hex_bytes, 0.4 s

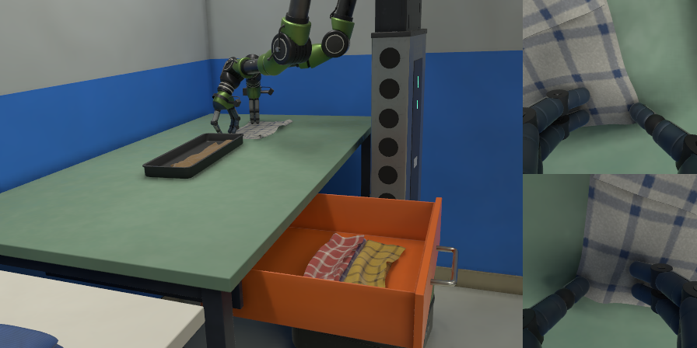R -47 385 2139, -1 100 -2, -1 -2 -100, 38, tips 0 -28 145, 12 27 147, -12 28 147. L -154 383 1900, 1 100 2, -73 2 -68, 37, tips 0 28 145, 12 -27 146, -12 -27 146. Base. Camera 1204, -1 28 96, 100 5 0

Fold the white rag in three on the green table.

8067FF84E800800800B228008008008008008008008008007FD800851800800800B2C800800800800800800800800800800800800
